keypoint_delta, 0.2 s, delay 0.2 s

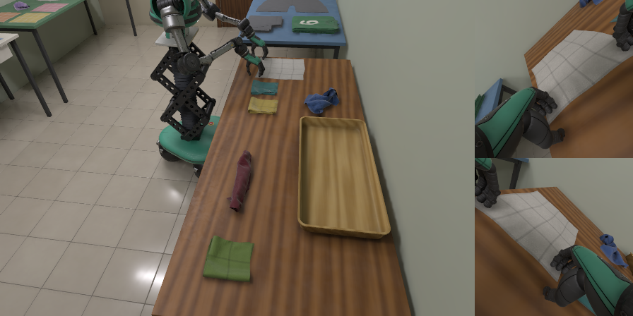R 73 884 1765, 0 100 0, 100 0 -2, 43, tips 15 19 124, 21 77 125, 4 77 125, -13 75 122, -28 77 110. L 110 884 1990, -1 100 0, -97 -1 24, 42, tips 15 -19 124, 21 -77 126, 4 -74 125, -13 -75 122, -28 -77 109. Base. Camera 1680, -2 66 75, 100 3 0

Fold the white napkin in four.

R462501505493500501506501500t500497500i500503500m501503500r500504500l500504500 L463501505492500502505501499t500504500i500498500m500495500r500496500l500495500 B500500500
